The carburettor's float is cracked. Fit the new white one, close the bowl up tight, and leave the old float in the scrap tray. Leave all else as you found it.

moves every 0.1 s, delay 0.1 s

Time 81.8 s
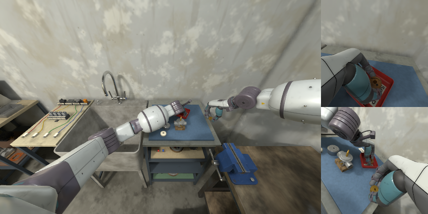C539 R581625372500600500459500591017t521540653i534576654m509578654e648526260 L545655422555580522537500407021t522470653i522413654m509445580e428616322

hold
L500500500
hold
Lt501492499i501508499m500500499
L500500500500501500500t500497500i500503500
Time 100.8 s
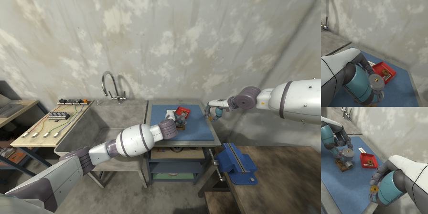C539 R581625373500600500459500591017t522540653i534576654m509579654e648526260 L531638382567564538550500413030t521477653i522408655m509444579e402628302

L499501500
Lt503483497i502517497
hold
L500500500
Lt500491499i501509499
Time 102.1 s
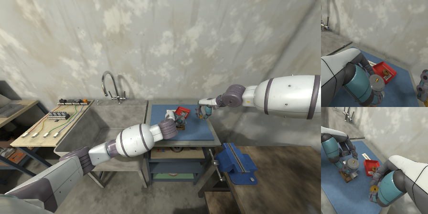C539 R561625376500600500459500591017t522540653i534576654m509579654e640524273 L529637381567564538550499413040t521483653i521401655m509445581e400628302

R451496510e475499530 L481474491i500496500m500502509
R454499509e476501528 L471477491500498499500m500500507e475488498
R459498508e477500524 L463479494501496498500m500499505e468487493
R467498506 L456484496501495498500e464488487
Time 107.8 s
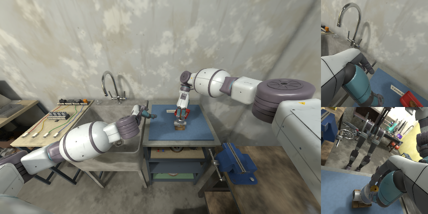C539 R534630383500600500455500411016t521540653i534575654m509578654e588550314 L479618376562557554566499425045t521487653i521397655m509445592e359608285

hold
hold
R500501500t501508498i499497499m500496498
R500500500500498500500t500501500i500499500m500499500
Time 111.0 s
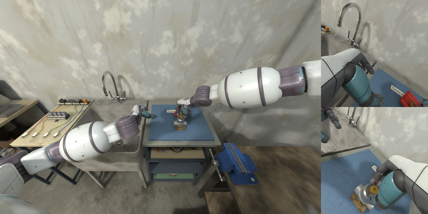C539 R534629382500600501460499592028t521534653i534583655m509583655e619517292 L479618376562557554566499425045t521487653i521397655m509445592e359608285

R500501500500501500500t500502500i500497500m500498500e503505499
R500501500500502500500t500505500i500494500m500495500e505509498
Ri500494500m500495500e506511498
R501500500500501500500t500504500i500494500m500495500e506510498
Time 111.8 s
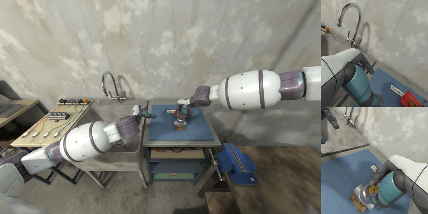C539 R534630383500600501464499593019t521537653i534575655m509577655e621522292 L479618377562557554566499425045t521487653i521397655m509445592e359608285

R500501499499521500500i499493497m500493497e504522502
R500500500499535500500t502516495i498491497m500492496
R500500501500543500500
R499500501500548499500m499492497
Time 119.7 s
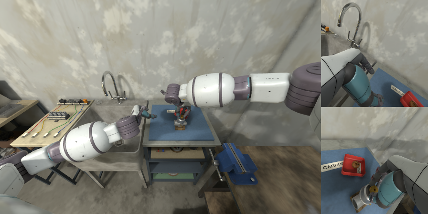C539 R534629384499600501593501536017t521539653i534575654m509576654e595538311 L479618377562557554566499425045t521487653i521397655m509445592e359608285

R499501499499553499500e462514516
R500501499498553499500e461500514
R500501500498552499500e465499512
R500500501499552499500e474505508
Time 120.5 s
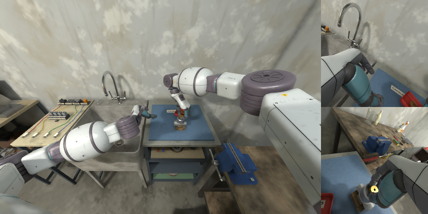C539 R534629383500600501535501406017t521539653i533575654m509576654e577548317 L479618376562557554566499425045t521487653i521397655m509445592e359608285

R501500500499551501500
R501499500499552501500
R501499500499539501500
R501499500500517501500
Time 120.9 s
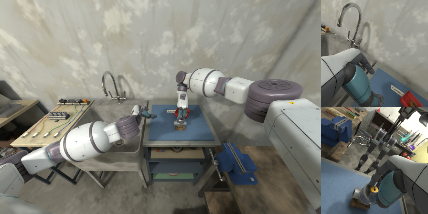C539 R535630383501600500461500408016t521539653i533575654m509576654e588552314 L479618377562557554566499425045t521487653i521397655m509445592e359608285

hold
Rt502512497i499494498m500494498
Rt501509497i499495498m500495498
hold
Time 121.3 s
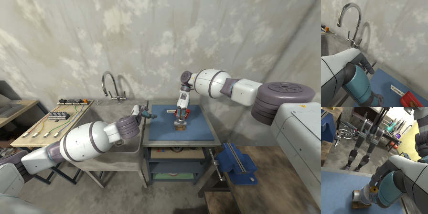C539 R535630383500600500454500411017t521539653i534575654m509577654e589552313 L479618377562557554566499425045t521487653i521397655m509445592e360608285

Rt501507499i499497499m500496499
Rt500502500i500499500m500499500
R500498500500498500500t500501500i500501500m500501500
R500498500500493500500t500500499
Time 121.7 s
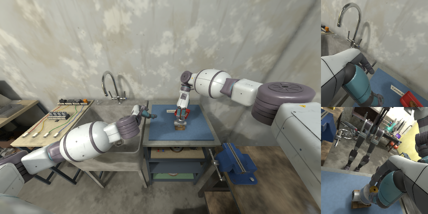C539 R535630383500600500455500411018t521538653i534576654m509577655e589552313 L479618377562557554566499425045t521487653i521397655m509445592e359608285

R500499500500485500500t500499500i500501500
R499500500501469500500m500501500
R499501500501455500500t500497500i500503500m500503500
R498500500501449499500t500496500m500504500e473486510
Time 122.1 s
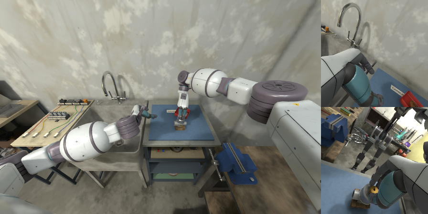C539 R535629383499600501488501401022t521536653i534577655m509579655e581550316 L479618377562557554566499425045t521487653i521397655m509445592e359608285

R498500500501448499500t500497500i500503500
R498500500501448499500t500499500i500503500
R500500499501449499500t501500500
R500500499501449499500
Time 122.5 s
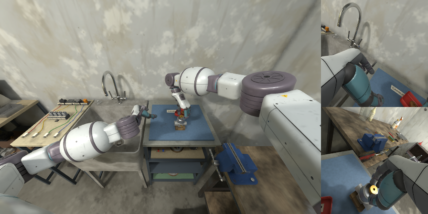C539 R534629383499600500553501415028t521533653i534581655m509583655e577545318 L479618377562557554566499425045t521487653i521397655m509445592e360608285

R500500500501448499500e511472496
R499500500501448499500
R499500499501448500500
R500499499501448500500
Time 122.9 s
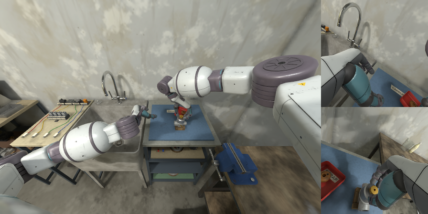C539 R534629383500600500599500487029t521533653i534582655m509583655e584531314 L479618376562557554566499425045t521487653i521397655m509445592e359608285

R501500499501449500500
R501500499501449501500e536479481
R500500499501448502500
R500499499501448502500
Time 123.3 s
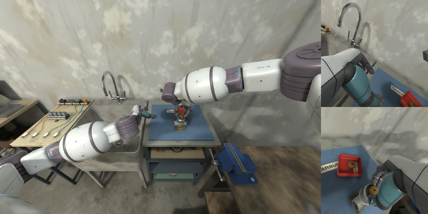C539 R534629383501600500580499561029t521533653i534582655m509583655e598522307 L479618376562557554566499425045t521487653i521397655m509445592e359608285

R501500498501449501500e543491473
R501500498501449502500
R501500499501450502500e536493474
R501502499500455502500
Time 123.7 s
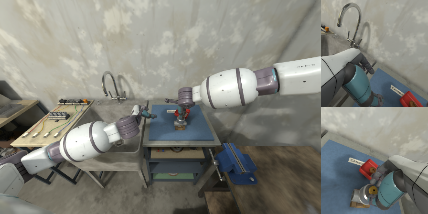C539 R534629383502600500524500597029t521533653i534582655m509583655e611520299 L479618377562557554566499425045t521487653i521397655m509445592e359608285

R500500499500460502500
R500499500500468502500e504485492
R500499501500483502500
hold
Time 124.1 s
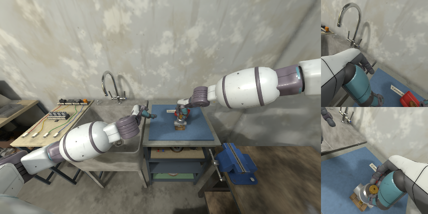C539 R534630382502600500464500593029t521533653i534582655m509583655e617515293 L479618376562557554566499425045t521487653i521397655m509445592e359608285

hold
hold
hold
hold
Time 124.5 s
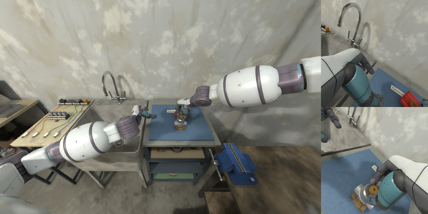C539 R534629382500600500460500592029t521533653i534582655m509583655e617514293 L479618376562557554566499425045t521487653i521397655m509445592e359608285

hold
hold
R499501501t500502500i500497500m500496499e504507499
R499501501500501500500t500504500i500495500m500494499e506511499
R500501500500502500500i500495500e507511498
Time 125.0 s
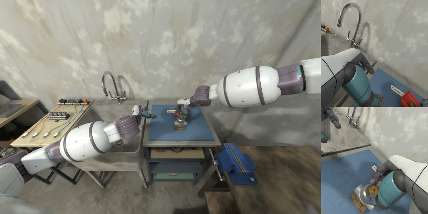C539 R534630383500600500461500592026t522534653i534581655m509581655e617515293 L479618377562557554566499425045t521487653i521397655m509445592e359608285

Rt500500501i500495500m500495500e507511498
R501499500500501500500t500498500i500495500m500501500
R500501500500502500500i500495500m500501500
R499500500500504500500t500503499i499498499m500498499
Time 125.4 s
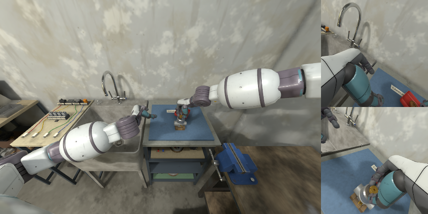C539 R534629382500600500463500593022t521534653i534575655m509578654e620519292 L479618376562557554566499425045t521487653i521397655m509445592e359608285

R500501499500508500500t501510498i499497498m500495498
R500501499500521500500t501511498i499497498e506524501
R500500500500535500500t501508499m500496499
R501501501500543500500t501508498i499495499m499495499
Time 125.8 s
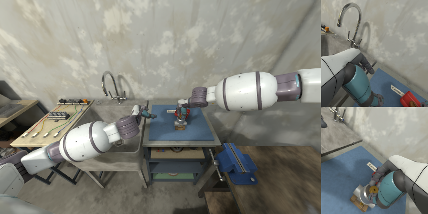C539 R534630382500600500486500599018t521537653i534575654m509577654e621524293 L479618376562557554566499425045t521487653i521397655m509445592e359608285

R499501501500548499500t501510498i499494499m499494499
R498501501500552499500t501512497i499493498m499493498
R498501501499553499500t502513496m500493497e457508529
R499501501499552498500t502515496i499492497m500493497
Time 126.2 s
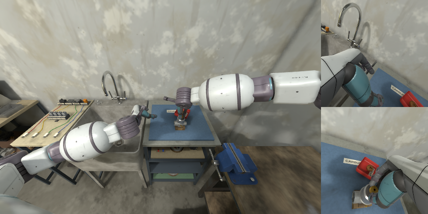C539 R534629383498600501556500583017t521537653i534574654m509576654e612531301 L479618376562557554566499425045t521487653i521397655m509445592e359608285

R499501501499552498500i499493498e452507526
R498501501499552499500
R498501501498552499500
R499501500498553499500
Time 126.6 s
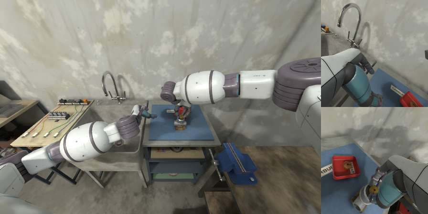C539 R534630384499600501598501520017t521537653i534574654m509576654e594535311 L479618377562557554566499425045t521487653i521397655m509445592e359608285

R500501500498553499500e464511514
R500501500498552499500e466502511
R499500500499552499500
R499500500499552500500e481509506
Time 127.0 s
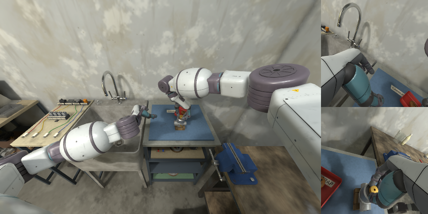C539 R534630383500600501577501436017t521538653i534574654m509576654e578542317 L479618377562557554566499425045t521487653i521397655m509445592e360608285

R500501501498552500500e487506503
R500500501499552500500
R501500500499552501500
R502500501499553501500
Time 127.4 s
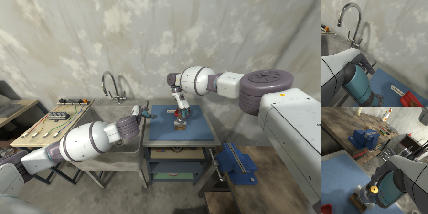C539 R534630383501600501510501400017t521538653i534574654m509576654e578547317 L479618376562557554566499425045t521487653i521397655m509445592e359608285

R502500501499553501500
R501499500500541501500
R501499500500520501500
hold
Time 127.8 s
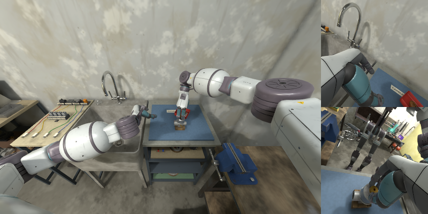C539 R534630383501600500454501411017t521538653i534574655m509576654e588550314 L479618376562557554566499425045t521487653i521397655m509445592e359608285

Rt501512497i498494498
Rt501510498i499495498m500495498
hold
hold
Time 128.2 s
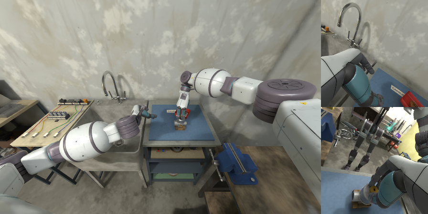C539 R535630383501600500454500411017t521537653i534574654m509576654e589550313 L479618376562557554566499425045t521487653i521397655m509445592e359608285

R500499500t501505499i499498500m500497499
R499499500500498500500t500500499i499500500m500499500
R499499500500493500500t500499500m500501500
R500499500500486500500i500500499
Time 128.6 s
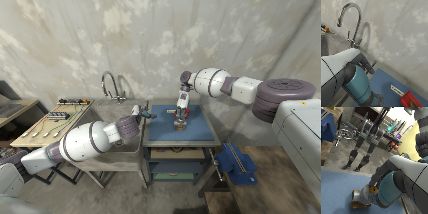C539 R534629383500600500458500409020t521536653i534575655m509577655e587550314 L479618376562557554566499425045t521487653i521397655m509445592e359608285

R500499501501471500500t500499500i500501500m500501500e477493508
R499500501501456500500m500501500
R498500500500449499500t500496500i500504500m500505500
R498501500500448499500i500504500
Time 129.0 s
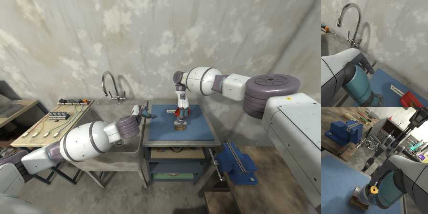C539 R534629383499600500515501401024t521534653i534578655m509579655e577547317 L479618376562557554566499425045t521487653i521397655m509445592e359608285

R499501500501448499500t500498500
R500500500501448499500t500501500e497475500
R499500499501448499500t500501500i500502500
R499499499501448499500
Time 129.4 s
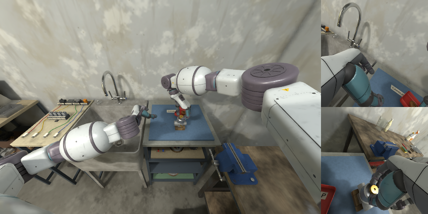C539 R534629384499600500574501433028t521533653i534581655m509582655e575540318 L479618376562557554566499425045t521487653i521397655m509445592e359608285

R499500499501448500500
R500500500501449500500
R501500500501449500500
R501500499501448501500e538487484
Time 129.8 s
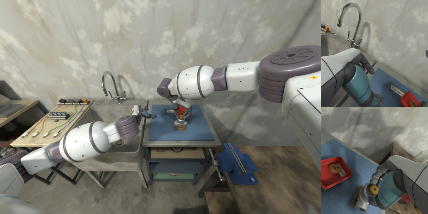C539 R534629384500600500600500504029t521533653i534582655m509582655e582530315 L479618376562557554566499425045t521487653i521397655m509445592e359608285

R500499498501448501500
R501500498502449501500
R501499499502449501500
R501500499501448502500
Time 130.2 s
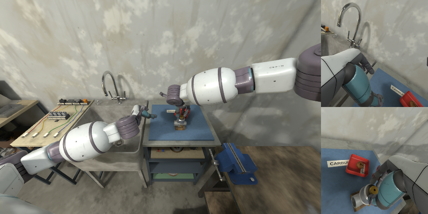C539 R534629383501600500561499580029t521533653i534583655m509582655e602522305 L479618376562557554566499425045t521487653i521397655m509445592e359608285

R501500499500448502500
R501500499500449502500e537496474
R501500499501454502500
R500500499501460502500e516490485
